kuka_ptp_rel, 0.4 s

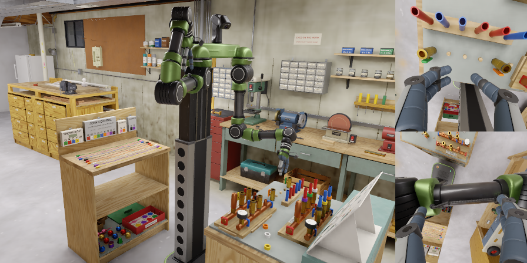R joints 69 79 130 1 110 -1, 144 -381 1643, 0 1 -100, 39 -92 0, 126, tips 0 -75 146, 12 74 147, -12 74 147. L joints 9 -6 108 41 -101 94, 425 202 1011, 0 0 -100, 8 -100 0, 36, tips 0 27 145, 12 -26 146, -12 -26 146. Torso joints 839. Base. Camera 1115 -1465 1733, -61 74 -27, 77 64 3

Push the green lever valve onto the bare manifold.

R: PTP_REL {A1 0.05, A2 -0.03, A3 -0.03, A4 0.03, A5 0.05, A6 -0.03}
L: PTP_REL {A1 11.37, A2 4.19, A3 -8.80, A4 -0.36, A5 -2.80, A6 -10.48}
L: GRIP(35.7)
